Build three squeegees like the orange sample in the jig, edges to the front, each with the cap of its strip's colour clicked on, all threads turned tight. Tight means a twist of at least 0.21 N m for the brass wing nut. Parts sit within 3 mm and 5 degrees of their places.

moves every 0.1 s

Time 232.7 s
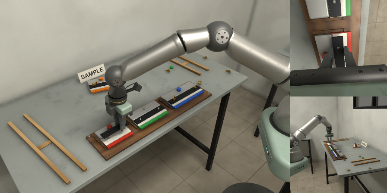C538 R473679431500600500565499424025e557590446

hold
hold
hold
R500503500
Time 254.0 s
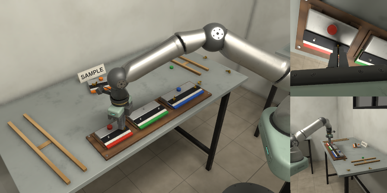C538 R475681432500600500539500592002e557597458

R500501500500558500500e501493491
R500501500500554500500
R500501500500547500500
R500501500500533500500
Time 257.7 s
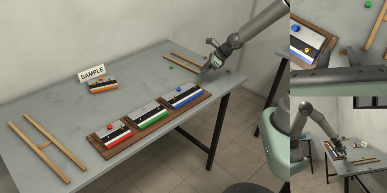C538 R568678526445582516528500596040e658564493

R503515503
R500507500
R500502500
hold
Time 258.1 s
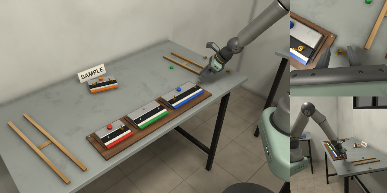C538 R569682527445582516528500596040e654564494

R501500500500500500500
R500500500
R500501500500500500508
R499505500501500502500
R500509501502500505500
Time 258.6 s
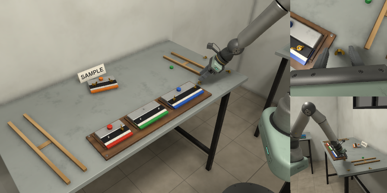C538 R569683527443580517528500596048e652563494

R499515501502501506500
R500519501501501505500
R500517500
R502513501
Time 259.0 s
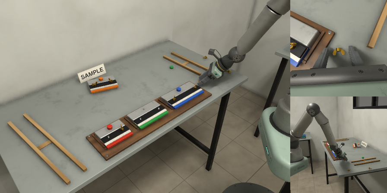C538 R569691527439577518529501596048e643565497

R500507500501500500500
R500502500
hold
R500500500500500500460
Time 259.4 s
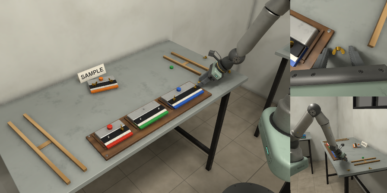C538 R569692527438577519529500596048e641566497

R500500500500500500460
R500500500500500500463
hold
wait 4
R499493500
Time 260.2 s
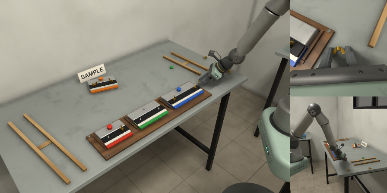C538 R569691527438577519529500596031e641566497

R499485499
R498473496499499499500
R495466493498496498500
R493470491499493496500
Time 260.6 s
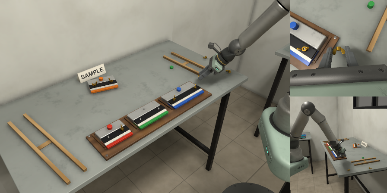C538 R567679525440579515525500597031e653563493

R491476490500492496500e553527513
R488479488499491496500e533524512
R482484480499486493500e514522516
R473492468499478488500e491524525
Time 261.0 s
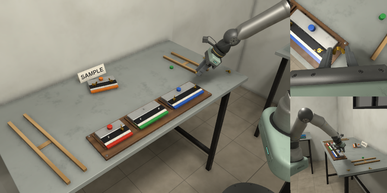C538 R561671517447584504506499600031e669573499

R465498459500472485500e467521528
R463502456502470483500e449515524
R465503457504470483500e438510517
R465503458506470484500e433507510
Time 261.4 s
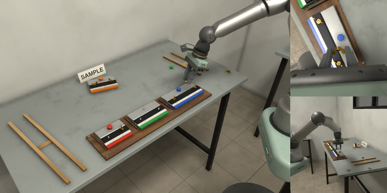C538 R545672498472595488461500592031e648580509

R465503460508470485500e429505502
R465503461510470486500e427504494
R464503462512470487500e427504486
R463502462513470489500e428504479
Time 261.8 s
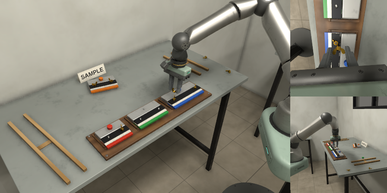C538 R529673481497600497423500564031e616583507

R463502463514470490500e432505473
R462501464515470492500e437506468
R460501463516470494500e442506463
R460501463517470496500e448506460
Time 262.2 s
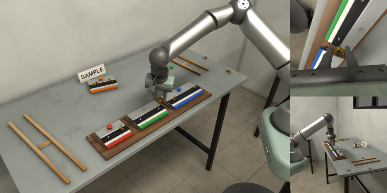C538 R512674465505598521403500523031e588586494

R459501464517469498500e454507458
R458500464517469500500e461507458
R457499463517470503500e466507458
R455500462517470505500e471507460
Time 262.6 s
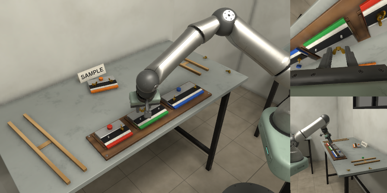C538 R495674451492590543402500481031e569589475

R455500462516470506500e476507462
R455499462515469508500e481506466
R456499462514470509500e486506471
R460499464511473510500e489506477
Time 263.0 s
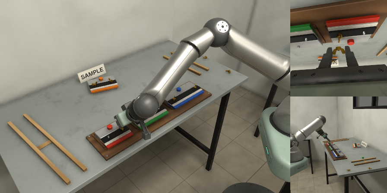C538 R473673432457574552423501436031e560592459

R466502469509477509500e491507483
R474506476506482508500e493508489
R482510483503487506500e495508494
R491512493501493503500e496508498
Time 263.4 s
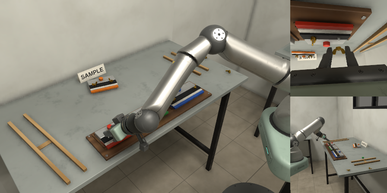C538 R463676422438565545441500419031e556596453

R497509498e497506500
hold
hold
R500501501
hold
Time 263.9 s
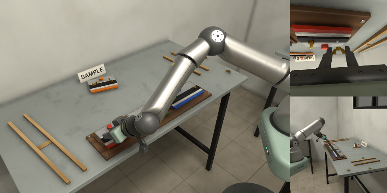C538 R462678422438564544442500419031e555598453

hold
R501503500
R501506501
R500506501
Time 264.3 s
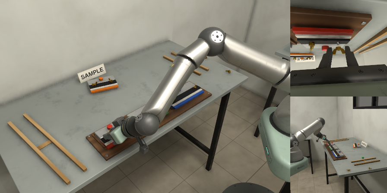C538 R462679422438564544442500419031e555598453

R500504500
R500503500
R500503500
hold
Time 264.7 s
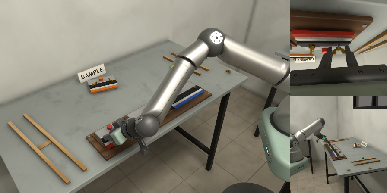C538 R462681422438564544442500419031e555599453

hold
R499498500
R500496500
hold
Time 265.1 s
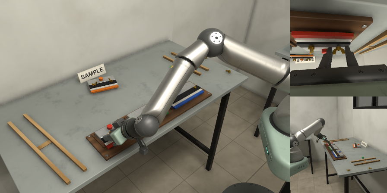C538 R462681422438565544442500419031e555599453

R500498500
R499501499
R500504499
hold
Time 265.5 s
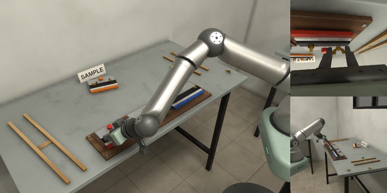C538 R462681422438564545442500419031e555599452

R500503500
hold
hold
R500501501500500500513
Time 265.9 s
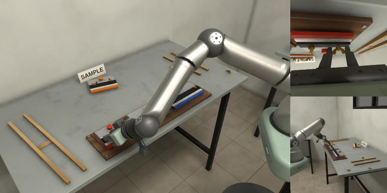C538 R462681422438564544442500419031e555599452

R500500501
hold
hold
R500499499500500499500
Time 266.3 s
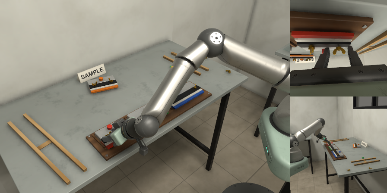C538 R462681422438565544442500419044e555599452

R501499499497500495500
R502499498493500490500
R503498498488500484500e502505514
R505499497485500479500
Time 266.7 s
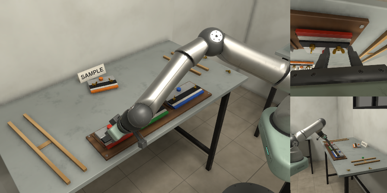C538 R463681421452580535442500419044e555600456

R505499497484500477500
R505499496483500477500
R505500496483500477500e492526502
R505500497484500478500e489529495
